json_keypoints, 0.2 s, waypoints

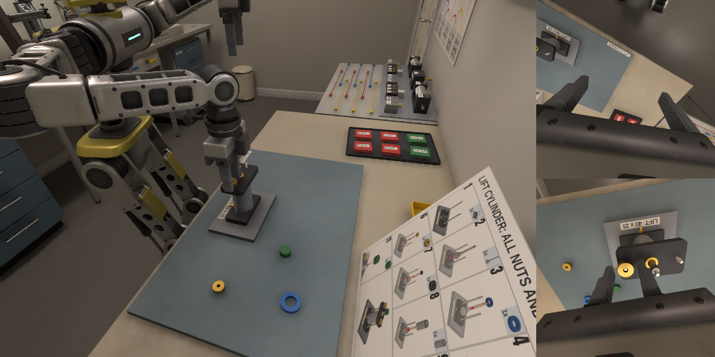R 423 -355 153, 0 0 -100, 19 98 0, 36. L 403 -26 359, 0 0 -100, 0 100 0, 110. Base. Camera 553 -843 526, -8 80 -60, 100 7 -5
{"right": {"points": [422.9, -355.2, 272.8, 417.4, -382.5, 152.8, 427.8, -327.9, 152.8]}, "left": {"points": [402.7, -26.0, 478.8, 402.7, 39.0, 358.8, 402.8, -91.0, 358.8]}, "base": [0.0, 0.0, 0.000]}

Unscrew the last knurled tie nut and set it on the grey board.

{"right": {"points": [421.9, -355.0, 272.9, 404.8, -376.7, 152.8, 439.4, -333.3, 152.9]}, "left": {"points": [402.6, -26.1, 478.8, 402.6, 38.9, 358.8, 402.7, -91.1, 358.8]}}
